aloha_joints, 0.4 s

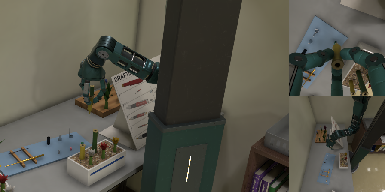R joints -68 -13 130 -29 -88 -138, 224 212 190, 0 -1 -100, -94 -33 0, 12, tips 0 -14 152, 13 7 152, -12 7 152. Torso joints 822. Base. Camera -1278 756 988, 80 -41 -43, -41 -91 10
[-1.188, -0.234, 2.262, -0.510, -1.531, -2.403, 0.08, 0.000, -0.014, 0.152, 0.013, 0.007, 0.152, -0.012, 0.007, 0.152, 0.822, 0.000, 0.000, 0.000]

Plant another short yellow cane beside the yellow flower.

[-1.667, -0.335, 2.299, -0.643, -1.661, -2.099, 0.00, 0.000, -0.006, 0.148, 0.002, 0.001, 0.146, -0.003, 0.002, 0.146, 0.822, 0.000, 0.000, 0.000]
